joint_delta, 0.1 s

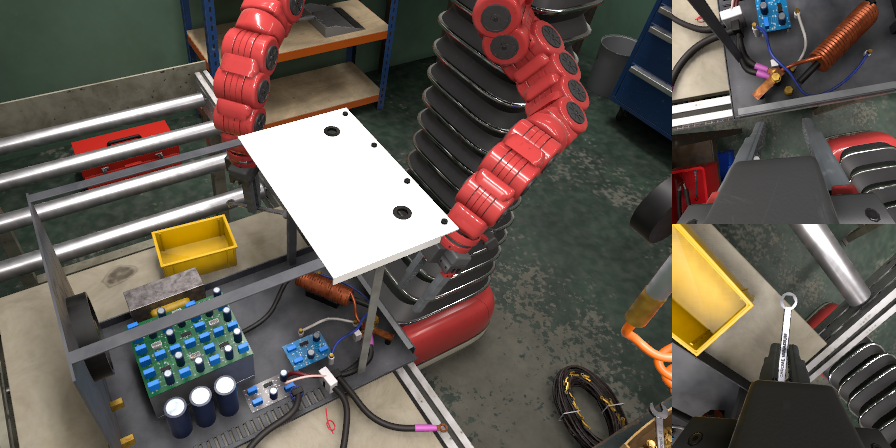R joints 2 25 -19 -4 -9 -23 90, 558 69 97, -9 -6 -99, -76 -64 11, 10. L joints 41 -2 29 28 70 -25 -27, 391 411 96, 42 -4 -91, -9 -100 0, 45. Torso joints 833. Camera 856 864 916, -37 -59 -72, -87 48 6

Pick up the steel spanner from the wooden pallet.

R553480517542579458353490 L500500500500500500499500
